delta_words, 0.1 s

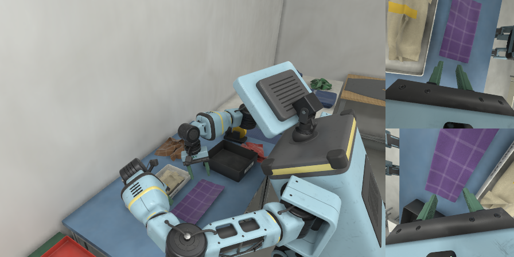R 27 738 869, 23 97 -10, -97 22 -5, 62. L -105 717 696, 42 87 25, 81 -24 -53, 32. Base. Camera 821, 0 50 86, 100 1 0

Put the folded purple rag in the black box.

R left 1 down 4 near 12 ccw 8 tipleft 3 L up 6 near 6 tipaway 3 B500500500
